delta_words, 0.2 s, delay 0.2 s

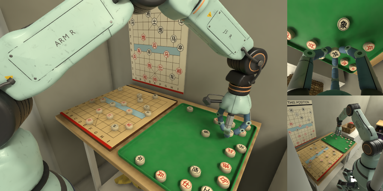R 285 368 463, -1 100 0, 61 0 79, 26, tips 0 -20 147, 18 10 146, -19 11 146. Base. Camera 413, -2 43 90, 100 4 0

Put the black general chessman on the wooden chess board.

R left 22 up 11 away 28 cw 3 close 15t500504499i495497497m505497498
